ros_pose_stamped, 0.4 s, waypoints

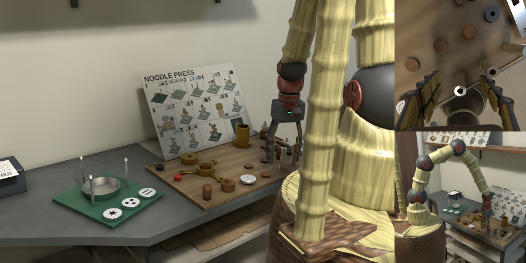R 503 -161 859, -1 1 -100, -30 -95 0, 73. Base. Camera -429 566 1372, 85 -39 -35, -41 -91 1
pose: {position: {x: 0.5033, y: -0.1611, z: 0.8587}, orientation: {x: -0.988, y: 0.153, z: 0.003, w: 0.003}}
gripper: {position: 0.0729}
base: {forward: 0.0000, left: 0.0000, turn_left: 0.000}

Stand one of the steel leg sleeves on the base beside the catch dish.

pose: {position: {x: 0.5032, y: -0.1609, z: 0.8587}, orientation: {x: -0.988, y: 0.153, z: 0.000, w: 0.003}}
gripper: {position: 0.0395}
